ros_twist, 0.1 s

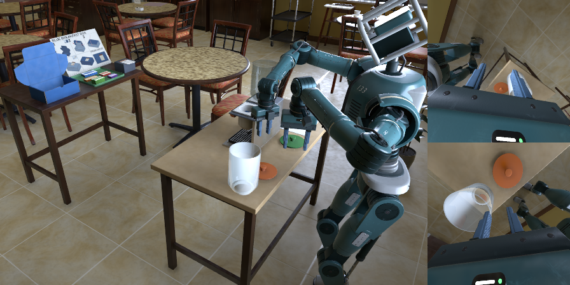R 459 -6 271, -1 -1 -100, -77 -63 1, 34. L 330 280 392, -1 0 -100, 100 4 -1, 55. Base. Camera 362 1337 1009, 20 -84 -51, -97 -23 1

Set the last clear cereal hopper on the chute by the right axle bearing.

right_twist: {linear: {x: 0.026, y: 0.064, z: -0.070}, angular: {x: 0.00, y: 0.00, z: 0.00}}
right_gripper: {position: 0.034}
left_twist: {linear: {x: 0.000, y: 0.000, z: 0.000}, angular: {x: 0.00, y: 0.00, z: 0.00}}
left_gripper: {position: 0.055}
cmd_vel: {linear: {x: 0.000, y: 0.000}, angular: {z: 0.00}}
